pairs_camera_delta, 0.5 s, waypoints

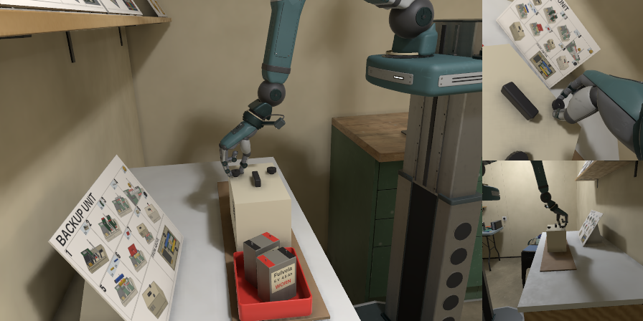R -15 29 1087, 4 93 37, -96 13 -24, 9, tips 12 31 125, 18 64 126, 6 44 70. Camera 587, -5 -94 -35

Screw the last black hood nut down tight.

position x=+0 y=+0 z=+0 rotation rx=+0.0 ry=+0.0 rz=+0.0 grip=+7 thumb thumb_x=+3 thumb_y=-5 thumb_z=-1 index index_x=-2 index_y=+5 index_z=-1 middle middle_x=+0 middle_y=+0 middle_z=-1
